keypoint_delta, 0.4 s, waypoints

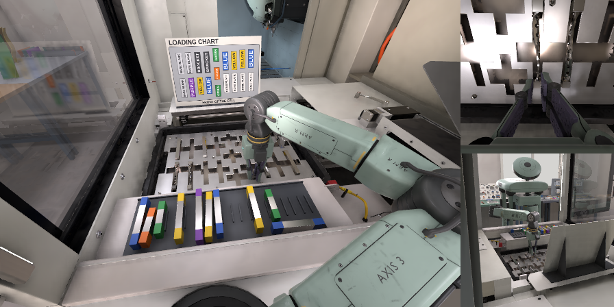R 79 463 425, 0 100 0, 99 0 14, 13. Base. Head -8 41. Camera 542, 0 66 75, 100 0 0

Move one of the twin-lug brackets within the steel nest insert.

R500499500488500499512500503 B500500500
